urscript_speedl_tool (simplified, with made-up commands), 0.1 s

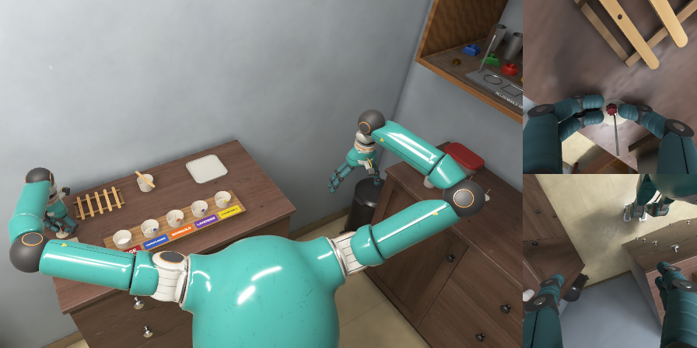R 320 890 905, 0 100 0, -98 0 -19, 126, tips 0 -75 146, 12 74 147, -12 74 147. L -615 1100 863, 0 100 0, 95 0 -32, 16, tips 0 19 129, 12 -15 130, -12 -15 129. Base. Camera 1099, 2 69 73, 100 -4 0

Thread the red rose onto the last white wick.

right: speedl(in_tool([0.000, 0.000, 0.000, 0.00, 0.00, 0.00]), a=5)
right: rq_move(0)
right: set_thumb([0.000, 0.000, 0.000])
right: set_index([0.000, 0.000, 0.000])
right: set_middle([0.000, 0.000, 0.000])
left: speedl(in_tool([0.000, 0.000, -0.015, 0.00, 0.00, 0.00]), a=5)
left: rq_move(220)
left: set_thumb([0.000, 0.000, 0.000])
left: set_index([0.000, 0.000, 0.000])
left: set_middle([0.000, 0.000, 0.000])
set_base([0.000, 0.000, 0.00])
